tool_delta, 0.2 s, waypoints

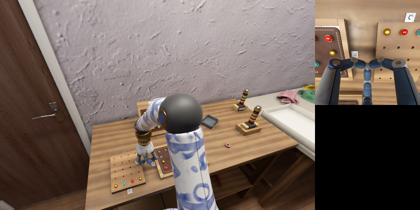R -63 674 448, 0 100 -1, -98 0 22, 11, tips 0 -13 131, 12 6 132, -12 7 131. Base. Camera 729, 0 57 82, 100 0 0

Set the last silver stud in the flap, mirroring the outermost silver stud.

R468463502500500500489t500508495i489494491m512493491 B500500500
